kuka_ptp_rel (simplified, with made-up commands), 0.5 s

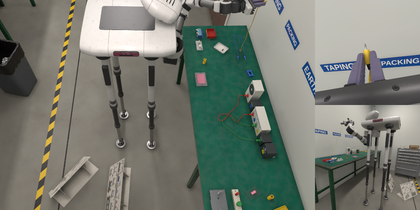R joints -79 111 45 118 128 73 -63, 734 114 1426, 97 23 0, 23 -97 -1, 11. Torso joints 621. Base. Camera 96 -1126 2375, 3 51 -86, 100 -1 3

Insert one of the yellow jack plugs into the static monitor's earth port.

PTP_REL {A1 5.45, A2 1.51, A3 -3.72, A4 10.29, A5 0.58, A6 1.74, A7 -8.46}
GRIP(0.0)
